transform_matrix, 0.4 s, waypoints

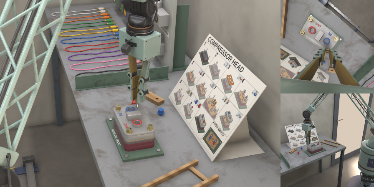R 137 -770 127, 0 0 -100, 98 -21 0, 18. Base. Camera -591 392 930, 45 -74 -50, -84 -54 3
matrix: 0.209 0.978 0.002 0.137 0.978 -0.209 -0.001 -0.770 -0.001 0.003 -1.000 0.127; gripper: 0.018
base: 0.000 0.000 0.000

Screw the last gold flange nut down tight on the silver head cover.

matrix: 0.215 0.977 0.005 0.137 0.977 -0.215 0.002 -0.770 0.003 0.005 -1.000 0.122; gripper: 0.013
